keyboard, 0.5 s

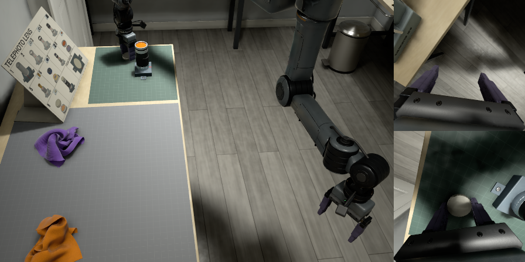R -290 990 1470, 0 100 0, 66 0 -75, 54. L 419 881 524, -8 99 -9, -59 3 81, 94. Base. Camera 1008, 3 71 70, 100 -4 0

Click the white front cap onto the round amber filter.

R> d1 r31 s2 x10
